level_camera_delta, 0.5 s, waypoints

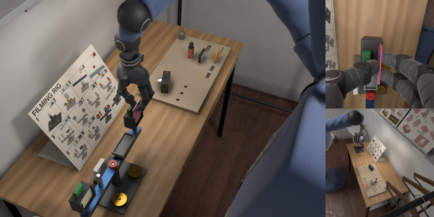R -89 881 841, 4 100 -1, 93 -5 -37, 0, tips 0 -11 177, 15 11 178, -15 11 178. Base. Camera 1156, 0 73 68, 100 0 0

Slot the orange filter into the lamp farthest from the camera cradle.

R500489500500500500513t500493500i500505499m500505499 B500500500
